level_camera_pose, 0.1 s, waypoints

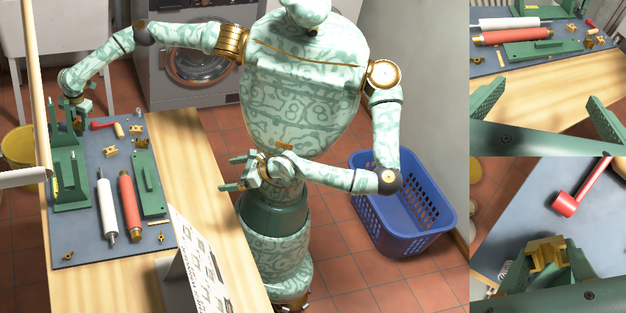R -430 1475 1545, 0 100 1, 94 0 -35, 46. L 103 1359 1243, -81 53 25, 29 -1 96, 110. Base. Camera 1532, 7 71 70, 100 -9 0
R392869636500600501594500465046 L526840561419553525529499596110 B500500500

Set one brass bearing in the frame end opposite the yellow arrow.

R396863636500600500593500464036 L526840560419554524528499596110
